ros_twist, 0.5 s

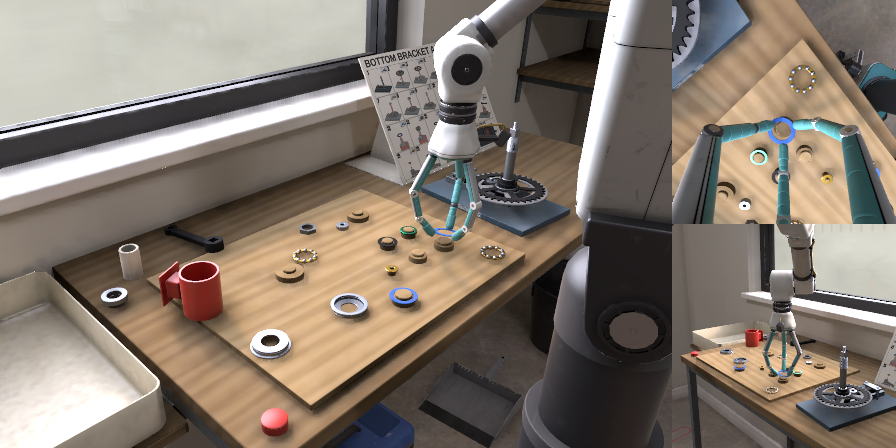R 233 -465 48, 0 0 -100, 9 100 0, 34, tips 0 -24 198, 20 11 198, -21 11 199. Base. Camera 76 456 532, 33 -82 -46, -93 -37 0

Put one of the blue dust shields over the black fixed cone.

twist: {linear: {x: -0.018, y: -0.057, z: 0.177}, angular: {x: 0.00, y: 0.00, z: 0.00}}
gripper: {position: 0.019}
thumb: {thumb_x: 0.000, thumb_y: 0.000, thumb_z: 0.000}
index: {index_x: 0.000, index_y: 0.000, index_z: 0.000}
middle: {middle_x: 0.000, middle_y: 0.000, middle_z: 0.000}
cmd_vel: {linear: {x: 0.000, y: 0.000}, angular: {z: 0.000}}
